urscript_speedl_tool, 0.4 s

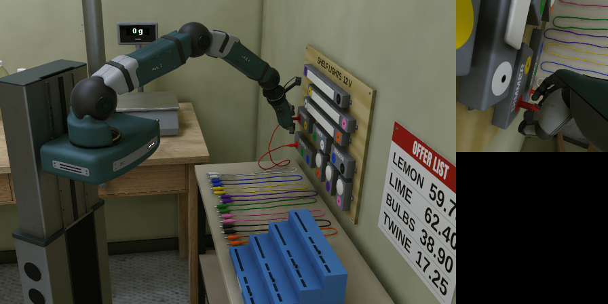R 255 658 1778, 43 43 79, 5 87 -50, 13, tips 17 27 106, 17 67 108, 6 44 74. Base. Camera 854, 1 41 91, 100 -2 0

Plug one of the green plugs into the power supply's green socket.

speedl(in_tool([-0.006, -0.003, -0.036, 0.00, 0.00, 0.00]), a=5)
rq_move(203)
set_thumb([-0.002, -0.012, 0.000])
set_index([-0.001, 0.012, -0.001])
set_middle([0.000, 0.000, 0.000])
set_base([0.000, 0.000, 0.000])
